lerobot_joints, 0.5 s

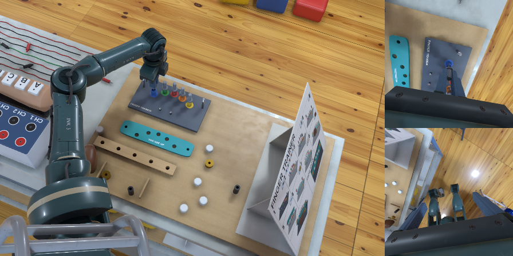R joints 118 37 -87 117 -61 97 -98, 335 -109 328, 0 0 -100, 0 -100 0, 110. L joints 81 85 -93 61 -85 79 -65, 354 680 96, 0 1 -100, 65 76 1, 10. Torso joints 353. Base. Camera 150 -115 1217, 21 45 -87, 95 -31 7
{"right_j1.pos": 117.8, "right_j2.pos": 37.2, "right_j3.pos": -87.1, "right_j4.pos": 117.2, "right_j5.pos": -61.0, "right_j6.pos": 96.9, "right_j7.pos": -97.6, "right_grip.pos": 100, "left_j1.pos": 80.8, "left_j2.pos": 85.3, "left_j3.pos": -93.1, "left_j4.pos": 61.1, "left_j5.pos": -85.4, "left_j6.pos": 78.7, "left_j7.pos": -64.9, "left_grip.pos": 9, "t1.pos": 352.9, "forward.pos": 0.0, "left.pos": 0.0, "turn_left.pos": 0.0}

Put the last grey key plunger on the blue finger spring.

{"right_j1.pos": 117.8, "right_j2.pos": 37.3, "right_j3.pos": -87.1, "right_j4.pos": 117.2, "right_j5.pos": -61.0, "right_j6.pos": 96.9, "right_j7.pos": -97.6, "right_grip.pos": 100, "left_j1.pos": 78.4, "left_j2.pos": 84.5, "left_j3.pos": -94.1, "left_j4.pos": 60.2, "left_j5.pos": -83.8, "left_j6.pos": 75.6, "left_j7.pos": -65.3, "left_grip.pos": 0, "t1.pos": 352.9, "forward.pos": 0.0, "left.pos": -0.1, "turn_left.pos": 0.0}
